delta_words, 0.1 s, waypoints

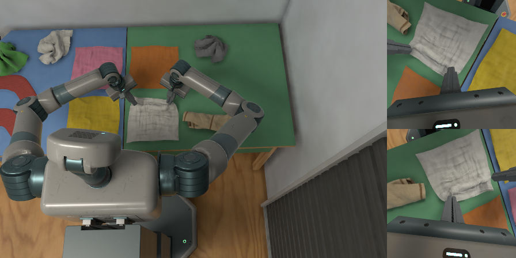R -104 1475 673, -23 97 -9, -84 -15 51, 2. L -274 1473 665, 24 97 -7, -80 16 -57, 0. Base. Camera 2357, 1 94 34, 100 -1 0

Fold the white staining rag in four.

R right 0 tipaway 0 close 2 L right 1 down 2 away 3 tipaway 0 B500500500
